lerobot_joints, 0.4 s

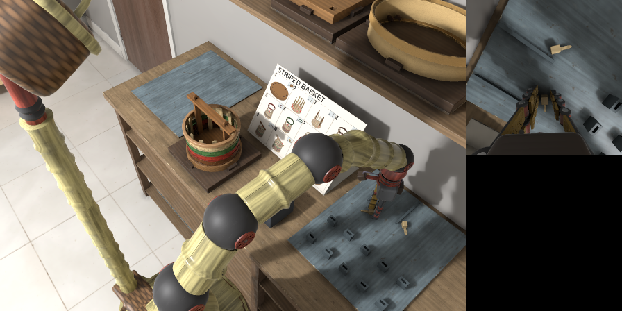R joints 12 39 27 64 0 50 48, 727 -150 30, 0 -1 -100, -86 -50 0, 28. Torso joints 205. Base. Camera -114 -358 1223, 44 47 -77, 71 -71 -3
{"j1.pos": 12.1, "j2.pos": 38.9, "j3.pos": 27.0, "j4.pos": 63.7, "j5.pos": -0.3, "j6.pos": 50.0, "j7.pos": 47.8, "grip.pos": 21, "t1.pos": 205.1, "forward.pos": 0.0, "left.pos": 0.0, "turn_left.pos": 0.0}

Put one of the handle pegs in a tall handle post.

{"j1.pos": 12.1, "j2.pos": 39.0, "j3.pos": 27.0, "j4.pos": 63.7, "j5.pos": -0.3, "j6.pos": 50.0, "j7.pos": 47.7, "grip.pos": 0, "t1.pos": 205.1, "forward.pos": 0.0, "left.pos": -0.1, "turn_left.pos": 0.0}
